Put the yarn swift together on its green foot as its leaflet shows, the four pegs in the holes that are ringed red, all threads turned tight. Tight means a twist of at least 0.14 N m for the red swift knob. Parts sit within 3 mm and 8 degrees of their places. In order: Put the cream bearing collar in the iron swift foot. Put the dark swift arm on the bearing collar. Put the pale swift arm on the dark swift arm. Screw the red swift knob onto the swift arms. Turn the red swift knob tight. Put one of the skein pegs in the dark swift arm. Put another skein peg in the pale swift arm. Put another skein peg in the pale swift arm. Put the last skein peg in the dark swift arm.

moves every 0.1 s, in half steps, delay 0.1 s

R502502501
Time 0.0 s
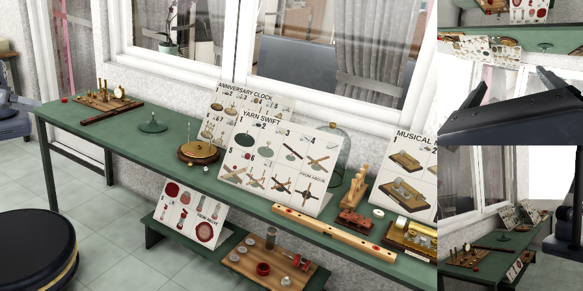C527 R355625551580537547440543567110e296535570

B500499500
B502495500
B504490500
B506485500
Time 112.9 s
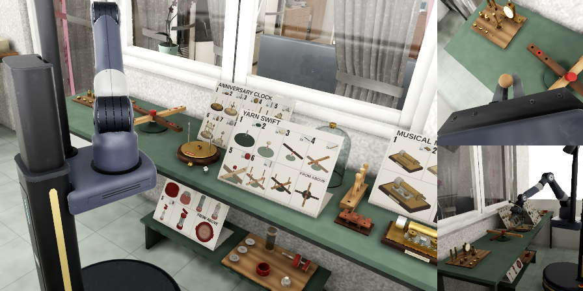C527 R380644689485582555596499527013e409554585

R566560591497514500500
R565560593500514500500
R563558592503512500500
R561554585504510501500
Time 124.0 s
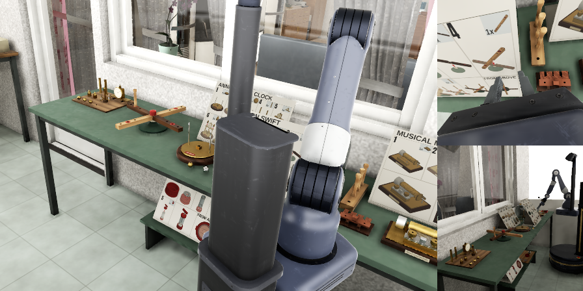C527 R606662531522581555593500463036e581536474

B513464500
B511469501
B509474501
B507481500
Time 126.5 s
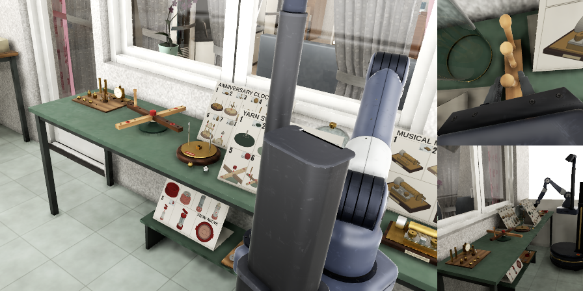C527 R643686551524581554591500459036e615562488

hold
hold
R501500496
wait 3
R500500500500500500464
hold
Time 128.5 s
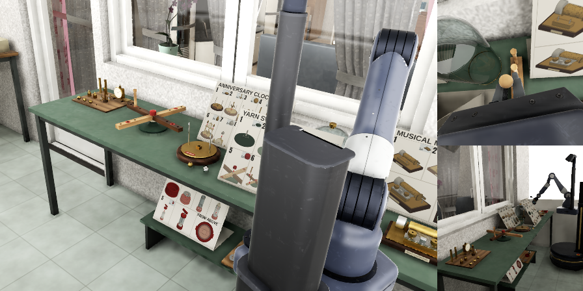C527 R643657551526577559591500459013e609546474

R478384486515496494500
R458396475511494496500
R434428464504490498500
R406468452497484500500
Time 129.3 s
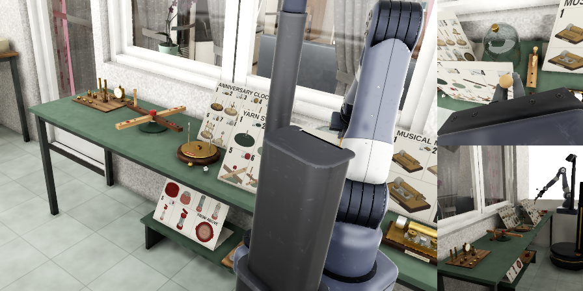C527 R612631538516573566597499477013e591528443

R371506526494468501500
R377504544499470502500
R389522551496474502500
R411552545489480501500
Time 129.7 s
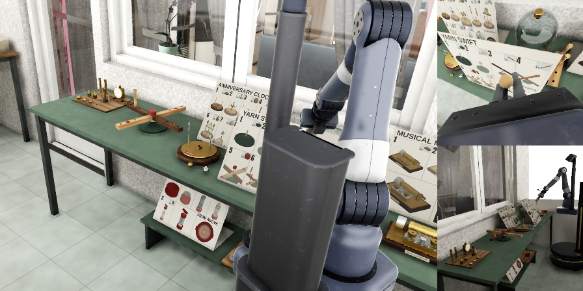C527 R586632544501576565600499499013e586529445

R437566535487486500500
R463556522492490501500
R480534510494494501500
R493516502
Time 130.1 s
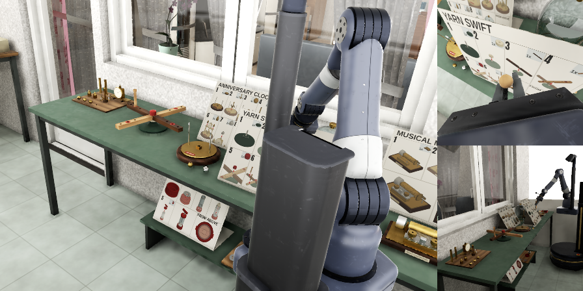C527 R575643551495580559600500509013e582534459

hold
hold
hold
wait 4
B500501500
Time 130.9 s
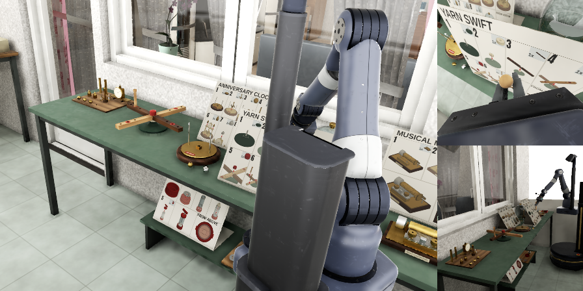C527 R574644551495581558600500509013e582535461

B498505500
B497511500
R500502500 B495517500
B493522500
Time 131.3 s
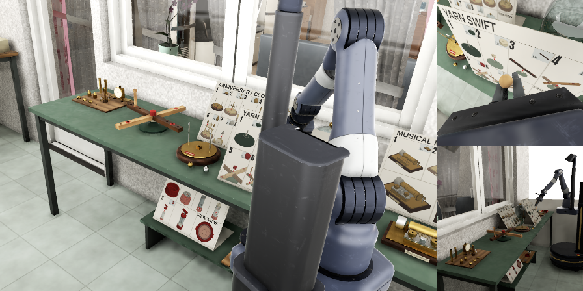C527 R572644553495581558600500509013e580535462

B491528500
B490533500
B488538500
B486543500
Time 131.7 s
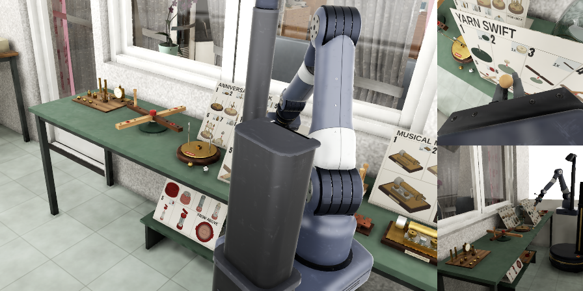C527 R561644561495581558600500509013e570535469

B485547500
B484551500
B483555500
B482559500
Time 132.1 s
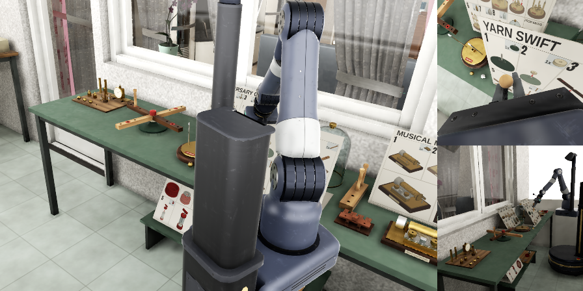C527 R543644573495581558600500509013e553535481

B481562500
B480565500
B479567500
B478569500
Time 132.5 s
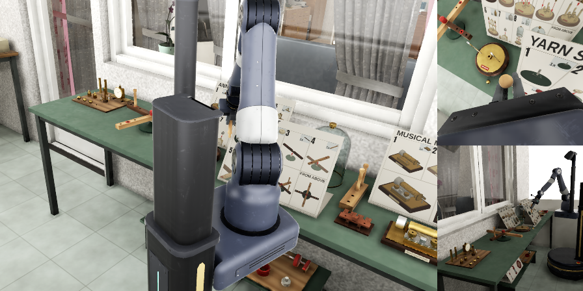C527 R519644589495581558600500509013e530535497

B478571500
B478570500
R501500498 B478571500
B478570500
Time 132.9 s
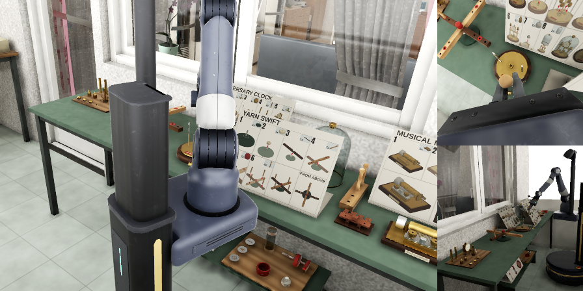C527 R493644607495581558600500509013e504535514

B478570500
B478570500
B479569500
B480567499
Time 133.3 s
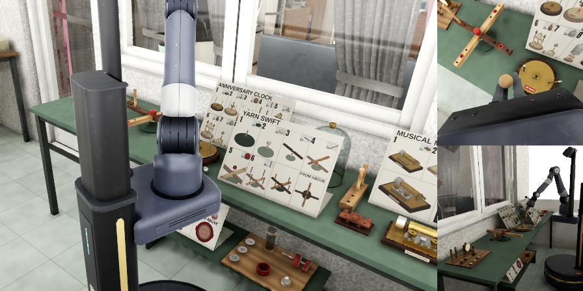C527 R466644625495581558600500509013e477535532

B480564499
B481560500
B482557500
B483554500
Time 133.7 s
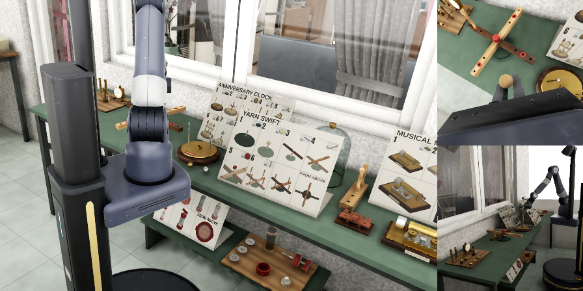C527 R443644641495581558600500509013e454535548

B484550500
B486546500
B487542500
B489536500
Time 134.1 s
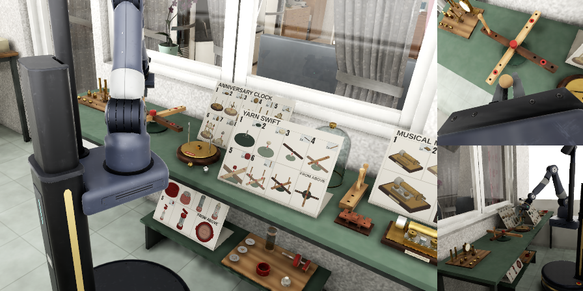C527 R425644653495581558600500509013e435535561

B490531500
B492525500
B494520500
B496515500
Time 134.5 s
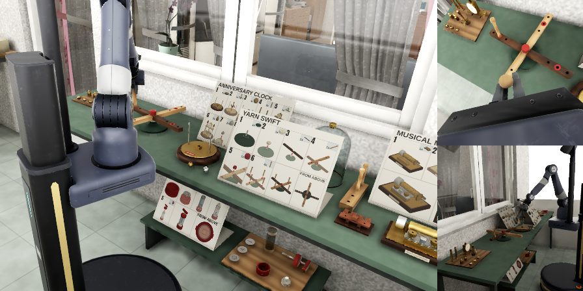C527 R414644661495581558600500509013e423535569

B497509500
hold
hold
hold
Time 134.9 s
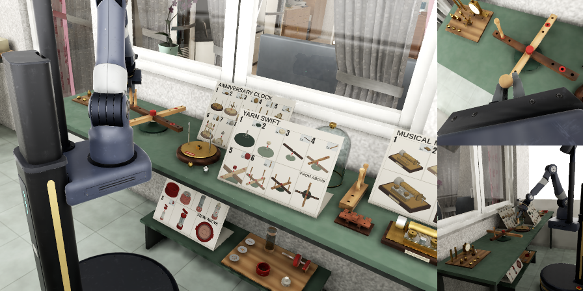C527 R411644662495581558600500509013e419535572

hold
R502502501
R515506514500504500500
R530514533498506499500
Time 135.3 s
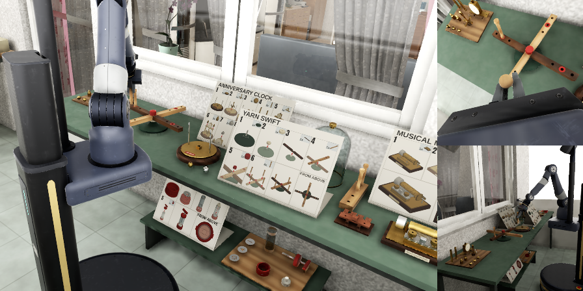C527 R411644663495581558600500508013e419535572

R547524560497510500500
R564530580497514500500
R575534592496516499500
R579534594496514499500
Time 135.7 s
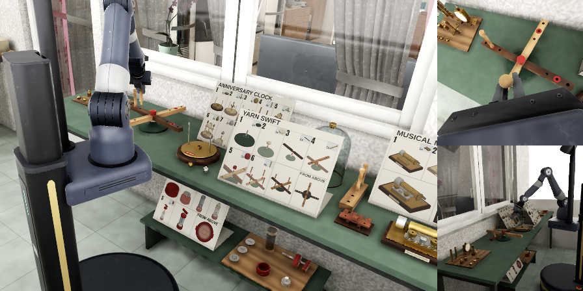C527 R422649677500583556600500500013e422541583

R577534596497514500500
R577534596499514502500
R576534597500512500500
R575532596503510500500
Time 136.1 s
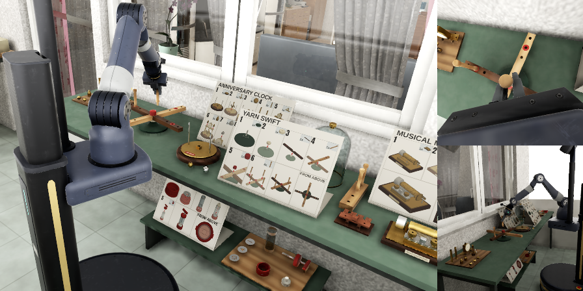C527 R439657699505584554599501490013e428555599

R574530593507510498500
R569528587508510496500
R551520565507506498500
R532514543506504499500
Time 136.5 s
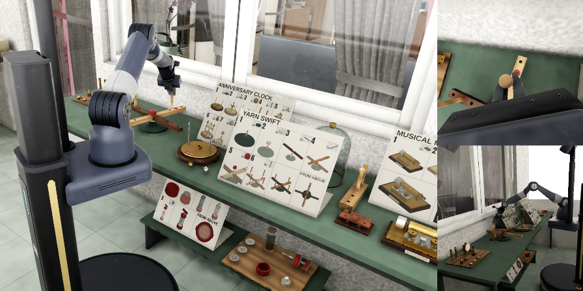C527 R454663718510582556599500483013e435573611

R515504519506502499500
hold
hold
hold
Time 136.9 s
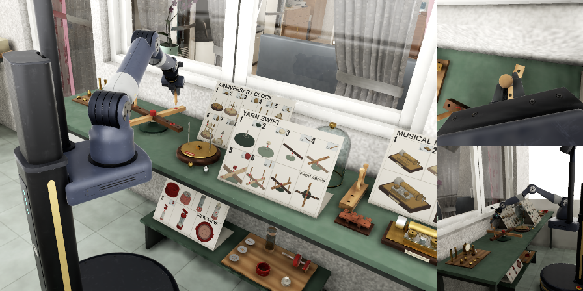C527 R457664723511581558598500482013e437580614

hold
hold
hold
R497498498
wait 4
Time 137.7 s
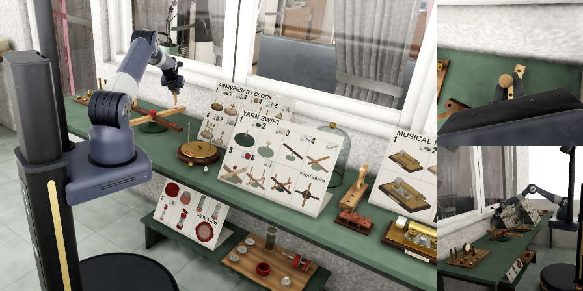C527 R457664723511581558598500482013e437580614

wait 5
R500514500
R502528501
R502530501
R501520498
R500512497
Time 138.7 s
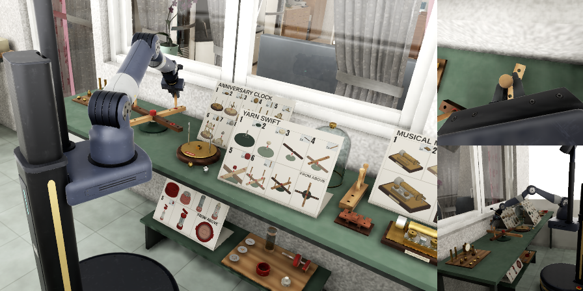C527 R457668723511581558598500482013e437583615

R500506497
R500502497
hold
hold
